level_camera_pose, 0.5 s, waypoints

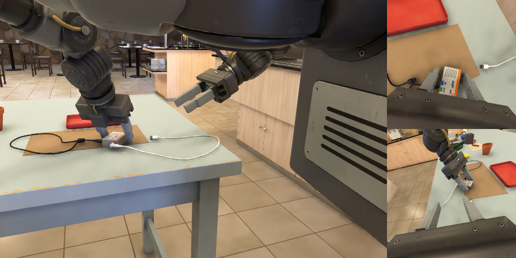R -18 155 694, -80 47 -37, -42 0 91, 54. L -184 239 702, 10 85 52, 98 0 -19, 56. Camera 1059, 1 30 95, 100 -2 0
R495539424420547463458500591054 L454560425510585552598500481056

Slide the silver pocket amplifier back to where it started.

L453551422510585552598500481066
